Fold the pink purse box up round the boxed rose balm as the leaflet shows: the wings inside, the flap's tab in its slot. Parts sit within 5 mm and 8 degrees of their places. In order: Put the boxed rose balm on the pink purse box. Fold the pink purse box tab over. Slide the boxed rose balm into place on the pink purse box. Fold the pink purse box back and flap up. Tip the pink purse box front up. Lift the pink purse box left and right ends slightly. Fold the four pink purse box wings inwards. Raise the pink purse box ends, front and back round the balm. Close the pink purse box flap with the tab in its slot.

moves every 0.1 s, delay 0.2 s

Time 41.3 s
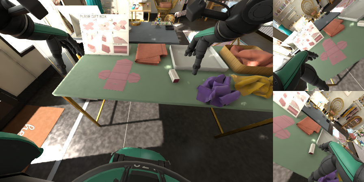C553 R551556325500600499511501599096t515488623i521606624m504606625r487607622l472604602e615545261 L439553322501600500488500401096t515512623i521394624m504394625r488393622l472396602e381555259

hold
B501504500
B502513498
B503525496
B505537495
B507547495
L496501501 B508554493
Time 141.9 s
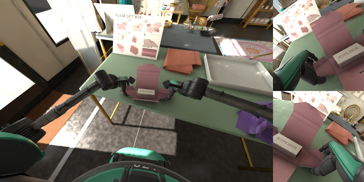C553 R541612327481598504511498599039t515510626i515585628m506545563r490543556l478541551e617558251 L483613334519598498487501401036t515489626i516421626m507455563r490457556l478458551e402583263

Rt500507499i501494499 Lm500500501r499500501
Rt500510498i500491498 Lt499497500i500503500m500501502r500501502l501501502
Lt499498500i500501500m500501504r500501503l501501503
Rt500512498i500490498 Lt499499500m500501504r500501504l501501503
Lm500500504l500501503
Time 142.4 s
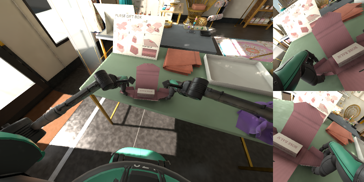C553 R541612327481598503510499599032t515515625i516580626m506545563r490543556l478541551e617558251 L483613334519598498487501401027t515483625i515427625m506455564r490458557l478459552e402583263

Rt500506499i500495499m500500501r500500501l501500501 Lt500499500i500501500m500500503r500501503
Rt500503500i500497500m500500502r500500502l501500502 Lm500500503r500501503l500501502
Rt500502500i500499500m500499503r500499503l501499503 Lt500500499i500501500m500500503l501500502
Rt500501500m500499504r500499503l501499503 Lr500500502
Ri500499500m500499504r500499504l500499503 Li500501500
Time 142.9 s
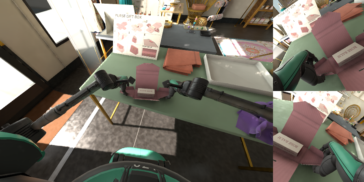C553 R541612327481598503510499599026t515519624i515576625m506545564r490543557l478541552e617558251 L483613334519598498488501401029t515484625i515425626m506456570r490459563l478461556e402583263

Rt500501500i500499500m500500504r500499503l500499503 Lm500500501l500500501
Ri500500501m500500503r500499503 Lr500500501
Ri500501500m500500503l500500502
Rt500501500r500500502
Rm500500502 Lm500500501
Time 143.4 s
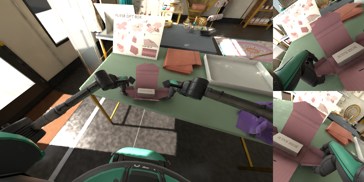C553 R541612327482598503510499599027t515518624i515577626m506544570r490541562l479540556e617558251 L483613334519598498488501401030t515486624i515424626m506456572r490459564l479460558e402583263

Ri500499500l501500501
hold
Rt500501500i500499500 Lt500499500i500501500
Rt500499500i500501500m500500499l499500499 Lt500501500i500499500m500500499
hold
Rt500498500i500502500 Lt500502500i500499500
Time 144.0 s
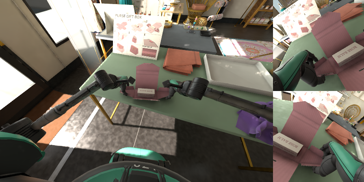C553 R541612327482598503510499599028t515518624i515579625m506544572r490541564l479540558e617558251 L483613334519598498488501401030t515485624i515424626m506456573r490459565l479461558e402583263

Rt500498500i500502500 Lt500502500i500498500
Rt500497500i500503500 Lt500503500i500497500
Rt500489500i500509500m500500501r500500501l501500501 Lt500508500i500490500m500500501
Rt500482499i500516499m500500502 Lt501514500i501483499r500500501l500500501
Rt501476498i501518499m500500502r500499501l501500502 Lt501517500i501480499m500500502
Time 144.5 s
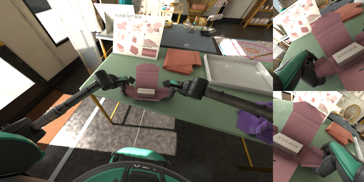C553 R541612327481598503510499599033t515514624i515583625m506544571r490541564l478540557e617558251 L483613334519598498488501401037t515490624i515420626m506456572r490459565l479461558e402583263

Ri501514498r500499501 Lt500515499i500484498
Ri500508499m500500501 Li500491498
Rt500497500l500499501 Lt500504499
Ri500501500
hold
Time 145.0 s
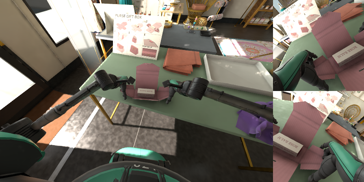C553 R541612327481598503510499599071t515488623i516605624m506544574r490540566l479540559e617558251 L483613334519598498487501401070t515511623i515396624m506456574r490459566l478461559e402583263

hold
Ri500499500
hold
hold
hold
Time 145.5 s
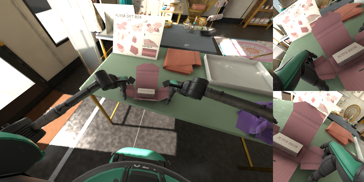C553 R541612327481598503510499599072t515487623i516606624m506544574r490540566l479539560e617558251 L483613334519598498487501401072t515513623i515396624m506456574r490459566l478461559e402583263

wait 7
R499498500499500499500 L500498499500500502500
R499496500497500496500 L501495499500500505500
R499494500496500494500 L501493499500500506500
R499494500496500493500 L501492499500500507500
R500495500497500495500 L500494499500500506500
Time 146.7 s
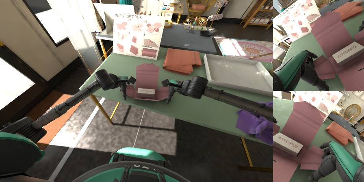C553 R541612327484599502511500599072t515487623i516605623m506544574r490540566l479539560e617558252 L483612333516599498487500401072t515513623i515396624m506456574r490459566l478461559e403584264

R500497500
hold
hold
hold
hold
hold
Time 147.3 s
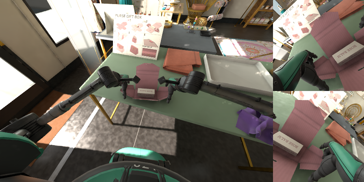C553 R541610327491600498510503599072t515487623i516605623m506544574r490540566l479539560e615557256 L483610333508600498487499401072t515513623i515396624m506456574r490459566l478461559e405583267

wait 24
R498498501502499499500t500504501i500489502 L500500500500499500500t500496501i500504501
R496496502504498499500t500509502i500484502 L500500500499498499500t500491501i500509501
Rt500514501i500484501 Lt500489501i500512501
Rt500513500i500487500 Lt500487500i500509499
R500499500t500503500i500499500 Lt500487500i500509499
R499499500t500501501i500496501m500500499l500500499 L500500500t500499500i500499500
R498498500t500507502i500491500m500500497r500500497l501500497 Lt500497501i500504501m500500499r500500499
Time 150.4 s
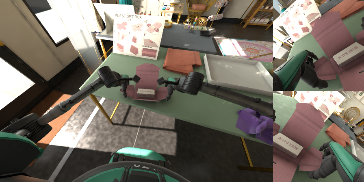C553 R540609328492600501509500600050t515501624i516587625m506544574r490540566l479539560e615557256 L483610333509600497489498401053t515500624i515409626m506456574r490459566l478461559e405584267

R497498500501500501500t500513502i501486500 Lt500488500i500513500m500500497r500500497l501500497
R497498500m500500497r500500497l501501497 L501499499501500500500t500480499i501520499
R497498500501500501500t501514498i501488498m500500497r500500497l501500497 L503497498501500499500i501515499m500500497r500500497
R497497500t501512498i500489498m500500497l500500498 L504496498502500498500t501483498i501515498m500500497r500500497l501500498
R497497500501500501500t500511498i500490498m500500497r500500497l500500498 L503496499t501485497i501514497m500500497l500500498
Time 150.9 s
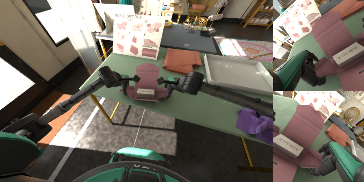C553 R539608328491600502509499600036t515509626i516577626m506544571r491540563l479539557e615558256 L483610333509600498489499401033t515487625i515422625m506456572r490459563l479460557e405584267

R496497500t501515497i501485497m500500497r500500497l500500498 L503497499501500498500t501486497i501513497m500500497r500500497l500500498
R497497500500500501500t501515497i501486497m500500497l500501498 L503497499501500498500t500492499m500500497l500500498
R498498500500500501500t501511498i500490499m500500497r499501498l500501498 L503497499501500499500t499501501i499499501m500500497r500499497l500499498
Rt500502500i499499501m500500497 L504497499t499505502i499496502
R501501500t500498501i499502502m500501499r499502500l500501499 L504497499t500503501i499497501r499499500l500499500
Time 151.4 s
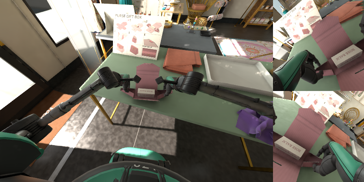C553 R537607328489599503509498600013t516525623i516562623m506544566r491540558l479539553e614558256 L485608333512599500489502401006t516468622i517439623m507456567r490460559l479460554e405584267

R502502500t500499500i499501501m500501502l500501501 L503498500t501500500i500501500m500500501r499500502l500500501
R502502500t501501500i500498500m500500503r500501502l500500502 Lt501498500i500502500m500500502r500500502l500500502
Rt501503500m500500503 L500500500t501499500i500501500m500500503r500500502
Rt501502500i500498500m500500503r500500502l501499502 Li500500501m500500503r500500502l501501502
R500500500t501501500m500500503r500500502 Lt501500500m500500503r500500502l501501502
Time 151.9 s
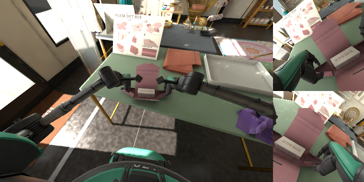C553 R538607328489599503509498600013t515525624i515562625m506544565r490542558l478541552e614558256 L487607333513599501489502401012t515472624i515435624m507456566r490459559l478459553e407584268

Ri500499500m500500503r500499502l501499502 Lm500500503r500501502
Rt500499500m500500503r500499502l500500502 Lr500501502l500500502
Rr500499502l500500502 Lm500500502r500500502
Ri500499500m500500502r500500502l500500502
Ri500500501m500500502r500500502 Lr500500501
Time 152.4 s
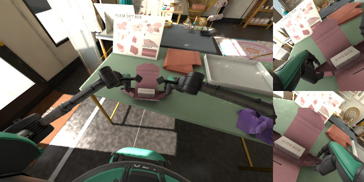C553 R538607328489599503509498600013t515525624i515562625m507544570r490541562l479540556e615558256 L487607332513599501489502401012t516473624i515434626m507457571r490460562l479460557e406584268

Ri499500500 Lt500500501m499500501r500500501l501500501
Ri500500499
Rl500500501
Rm500500501r500500501
Ri500499500 Lm500500501
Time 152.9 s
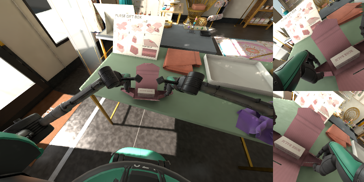C553 R538607328489599503509498600014t515523624i515562625m507544572r490540564l479540558e615558256 L487607332513599501489502401013t516473625i515434626m506457572r490459564l479460558e406584268

Li500500499
Ri500499500
Rt501500500i500499500 Li500501500m500500499
Rt500499500i500501500 Lt500501500i500500501m500500499
Rt500498500i500502500 Lt500502500i500499501
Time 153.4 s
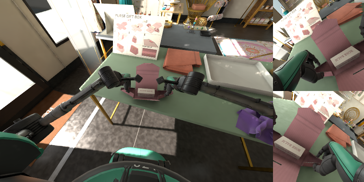C553 R538607328489599503509498600015t515523624i515563625m507544573r490540565l478539559e615558256 L487607332513599501489502401013t515473625i515434625m506457573r490459565l479460558e406584268

Rt500498500i500503500 Lt500503500i500498500
Rt500497500i500503500 Lt500503500i500497500
Rt501494500i500510500 Lt500506499i500493499m500500501
Rt501487500i500518500 Lt500512499i500487499r500500501l500500501
Rt501481500i500524499m500500501r500500501l500500501 Lt501518499i500482499m500500501
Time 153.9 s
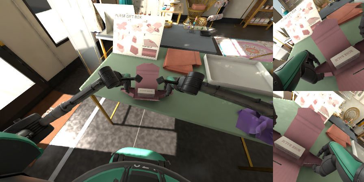C553 R538607328489599503509498600019t514520624i515566625m507544573r490540565l478539559e615558256 L487607332513599501489502401017t515476625i515432626m506457572r490459565l479460558e406584268

Rt501480499i500520499 Lt501522498i500479498m500500501
Rt500484500i500515500 Lt500517500i500485500
Rt500487499i500509501 Lt500513500i500489500
Ri500509499 Lt500509500i500493500
Ri500506498 Lt500507499i500492499
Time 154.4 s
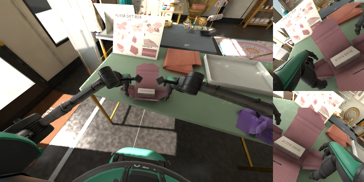C553 R538607328489599503509498600056t515498624i515594625m507544574r490540566l478539560e615558256 L487607332513599501489502401052t516499624i515407624m506457574r490459565l479460559e406584268

hold
hold
hold
hold
hold
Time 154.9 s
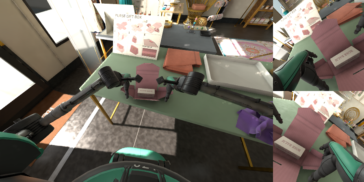C553 R538607328489599503509498600069t515488623i515601625m507544574r490540566l478539560e615558256 L487607332513599501489502401072t515512623i515394624m506457574r490459565l479460559e406584268

hold
R501498500500500501500 L499499500500500499500
R502495500500500504500 L497495499499500495500
R504492499501499507500e508491490 L494492499499500491500
R505493499501499508500 L492495499498500489500
R507495499501500509500 L490498500498500487500
R509499499500500513500 L487502501497500484500
R512502499500499516500 L485504502497500482500e475489476
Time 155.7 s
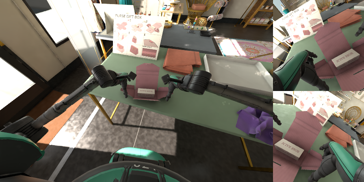C553 R539605328480598503508498600069t515488623i515601625m507544574r490540566l478539560e618555252 L485605332524597499489502401072t515512623i515394624m506457574r490459565l479460559e402583264

R514504499501499517500 L486505502497500481500
R514504498501500517500 L488506502497501481500
R511505498501500517500 L491509502497501480500
R509507499501500517500 L493511502498500480500
R508509500502500517500 L495513502498500480500
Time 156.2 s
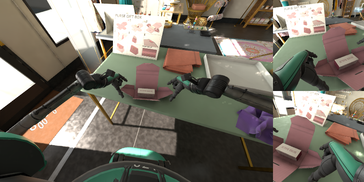C553 R544605327454589504508500600069t515488623i515601625m507544574r490540566l478539560e624552240 L479606333553584494489500401072t515512623i515394624m506457574r490459565l479460559e391578252

R506511500502500517500 L496513501498500483500
R504513499501499517500 L498508501499500490500
R504511500502500515500 L499503500
R504506501
R502502501500501503500
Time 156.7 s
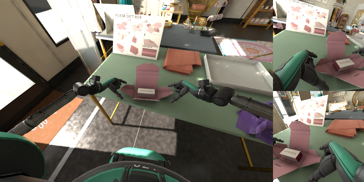C553 R547610327429570504507501600069t515488623i515601625m507544574r490540566l478539560e625551234 L477611334576564492490501401072t515512623i515394624m506457574r490459565l479460559e389578245

hold
R499500500500500500500
hold
hold
R500499499
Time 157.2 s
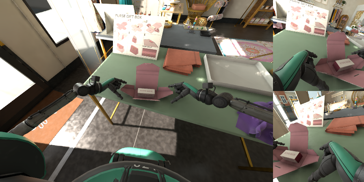C553 R548611328424564506508500600069t515488623i515601625m507544574r490540566l478539560e625551234 L477612333576564492490501401072t515512623i515394624m506457574r490459565l479460559e388578244

hold
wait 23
R498509500 L498507500499499500500
R497518500500501500500 L497513500499498500500
R496516500 L500512500
R495507501 L505507499
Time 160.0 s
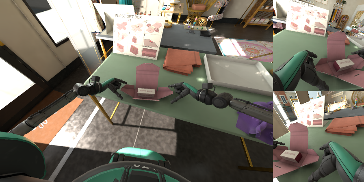C553 R547612328424564506508500600069t515488623i515601625m507544574r490540566l478539560e625551234 L477613334576564492490500400072t515512623i515394624m506457574r490459565l479460559e389578244

R492504500 L508502499
R487503500 L510500500
R483502500l500499500 L513499500500499500500l500501500
R482501501 L515498499
R482499501 L516496498
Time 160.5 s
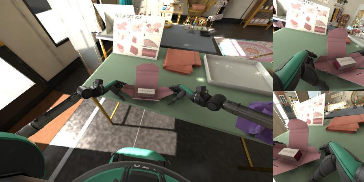C553 R544616328425565507509499600069t515488623i515601625m507544574r490540566l479539559e624556236 L480616333576564493491500400072t515512623i515394624m506457574r490459565l479460559e391581244

R482497501 L517494498
R482498501l501500501e494509506 L517497498
R483500502 L516501499
R485500502l500501500 L514501499
R488501501 L512501499
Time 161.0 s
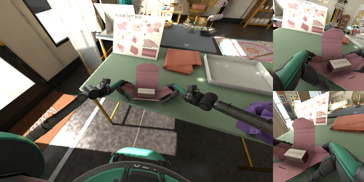C553 R535616329424565507509500600069t515488623i515601625m507544574r490540566l479538560e621562237 L488615332577564494492500400072t515513623i515394624m506457574r490459565l479461559e396586245

R490501501 L510500499
R492501500 L508500499
R495501500m499500500 L505500499i500501500m500499501
hold
hold
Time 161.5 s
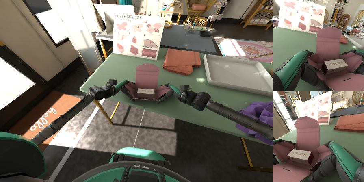C553 R529616329424565507509500600070t515488623i515601625m507544574r490540566l479539560e618566239 L494615332577564494492500400073t515513623i515393623m506457574r490459565l479461559e401590246

Rm500499501 Lt501499501i501501501
hold
Li501502501
Lt501498501
Rl501499500 Li501503501
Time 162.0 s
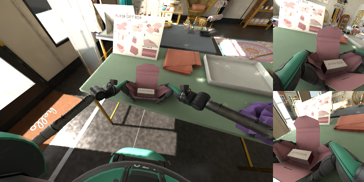C553 R529616330424565507509500600069t515488623i515601625m506543574r490540566l479539560e618567239 L495615332577564494492500400074t515513622i515393623m506456575r490459565l479461559e401590246

Li502503501
Rm500501501
hold
hold
Rt499501500l500501500
